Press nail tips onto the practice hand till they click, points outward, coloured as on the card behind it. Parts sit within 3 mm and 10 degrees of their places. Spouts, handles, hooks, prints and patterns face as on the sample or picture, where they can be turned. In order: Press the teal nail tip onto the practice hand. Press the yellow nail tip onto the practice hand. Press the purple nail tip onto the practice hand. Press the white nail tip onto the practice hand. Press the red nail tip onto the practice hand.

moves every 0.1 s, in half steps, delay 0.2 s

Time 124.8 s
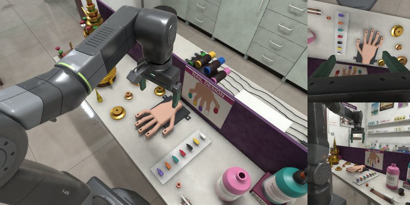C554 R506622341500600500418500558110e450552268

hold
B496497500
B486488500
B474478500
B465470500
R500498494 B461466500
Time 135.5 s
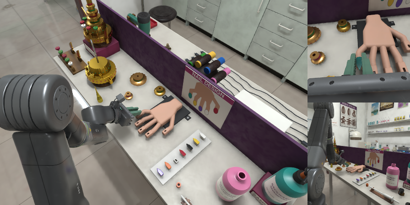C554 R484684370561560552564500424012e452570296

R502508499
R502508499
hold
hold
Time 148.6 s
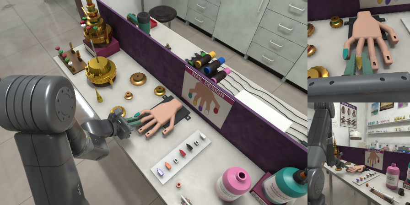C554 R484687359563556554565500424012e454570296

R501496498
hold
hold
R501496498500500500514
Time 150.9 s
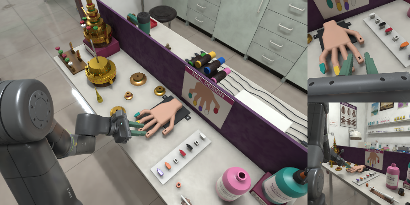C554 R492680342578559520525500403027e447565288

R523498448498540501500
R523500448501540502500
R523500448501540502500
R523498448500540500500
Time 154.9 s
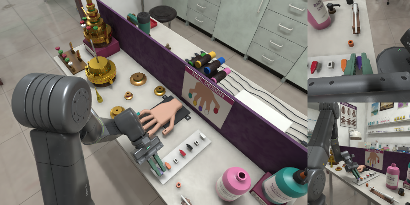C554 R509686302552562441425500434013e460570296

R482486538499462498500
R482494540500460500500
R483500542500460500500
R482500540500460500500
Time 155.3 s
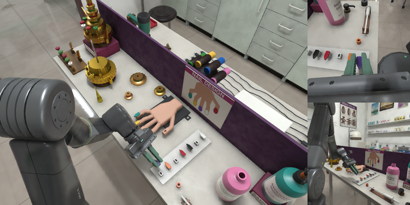C554 R506680309564562454441500419013e455566291

R482500540500460500500
R482498540501460502500
R483498542502460501500
R482500540502460499500
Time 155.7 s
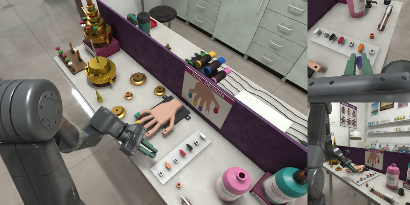C554 R503680318574562474467500405013e450565289

R482500540500460500500
R483498542500460500500
R482498540500460500500
R480500541500460500500
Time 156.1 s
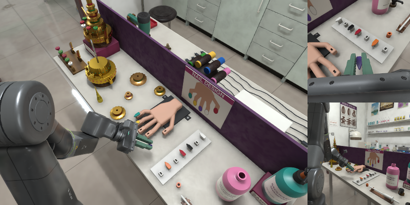C554 R499680327579562497496500400013e449564286

R480500541500460500500
R483502542501460502500
R483506542501460502500
R483508542502460499500
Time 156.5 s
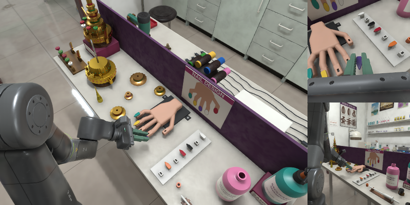C554 R494680337576562520526499403013e449563285

R480510541502460499500
R481512537501464502500
R485510529501472502500
R491506519500480500500
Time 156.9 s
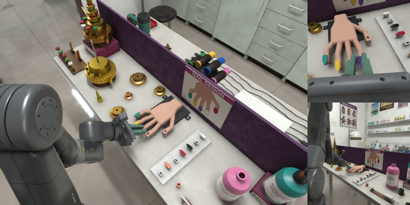C554 R490682346567561541552500415013e454563285

hold
R501500502
hold
hold
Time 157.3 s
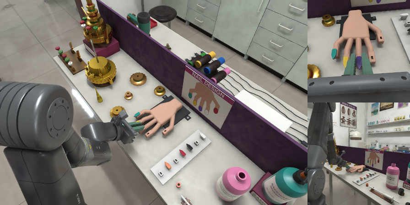C554 R488684350560562550565499424013e457564286

R499502496
R499506496
R499508498
R499508498
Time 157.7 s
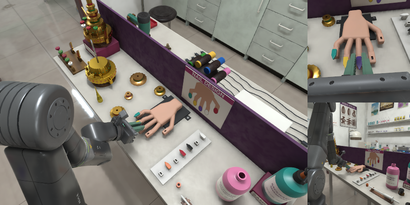C554 R488684350560562550564500424013e457564286

R500508500
R502508499
R502508499
hold
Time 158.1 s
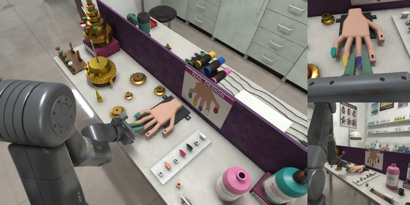C554 R488685350560562551564500424013e457565288

hold
R502514499
R504522501
R505528503
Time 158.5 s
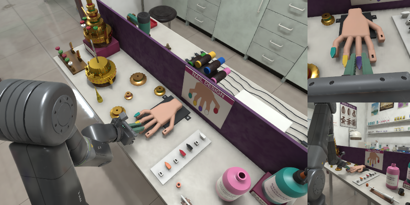C554 R488686350561561551564500424013e458565288

R505528503
R507528502
R507526502
hold
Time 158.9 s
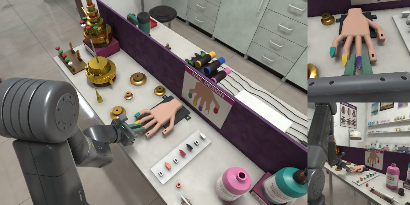C554 R488687350561560552564500424013e458566291

hold
R504514501
R502504499
R502500499497500503500
R501498498
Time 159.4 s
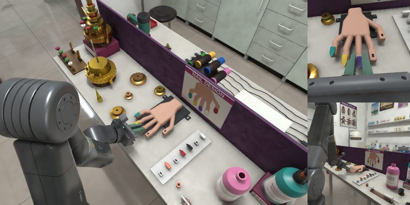C554 R488687350561560552565500424013e458566290

hold
hold
R501498498498500501514
hold
R501498498500500500500
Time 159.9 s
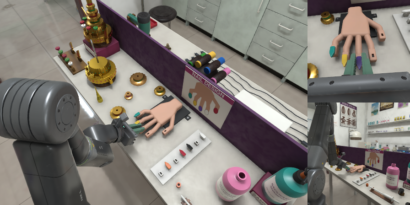C554 R488687350560562551565500424013e458566289

hold
hold
R499498498
R500494500
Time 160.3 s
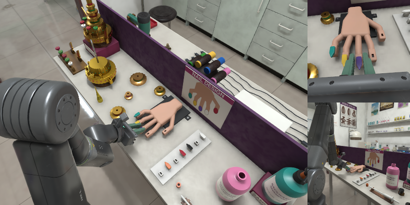C554 R488687350560562551565500424027e458566289

R500488500
R505478496500504500500
R513470496500508500500
R527472494500518500500
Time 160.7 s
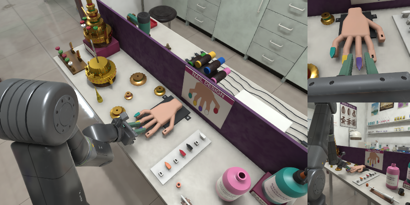C554 R488686350560562551565500424027e458565288

R543480492500530500500
R555488490501536498500
R559494489501540498500
R559498489501540498500
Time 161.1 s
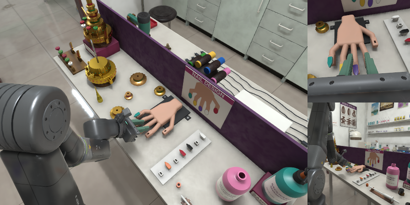C554 R494680349566562543554500416027e456563284

R559500489499540498500
R561500489499540498500
R560498491501542498500
R559498489501542498500
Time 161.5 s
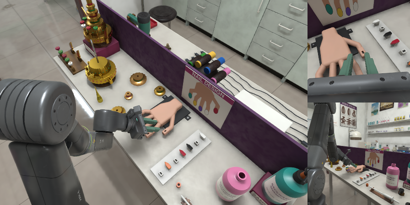C554 R506680348576561522528500404027e457566290

R559500489499540498500
R559498489499540498500
R557498490499540498500
R557498490499540498500
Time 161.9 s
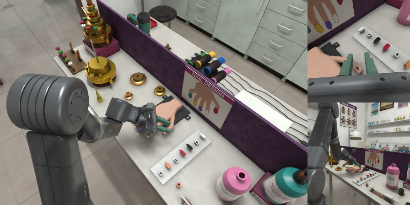C554 R519680346580560499499500400027e460570296

R559498489501538498500
R559500489499538498500
R557502490499540498500
R557506490499540498500
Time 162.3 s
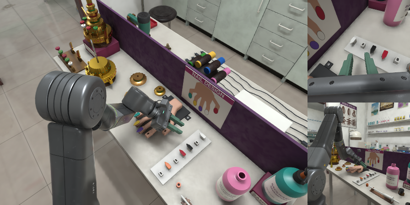C554 R532680344577559476470500405027e467576303

R557510490499540498500
R557514490499540498500
R555516490499538498500
R548514493499532498500
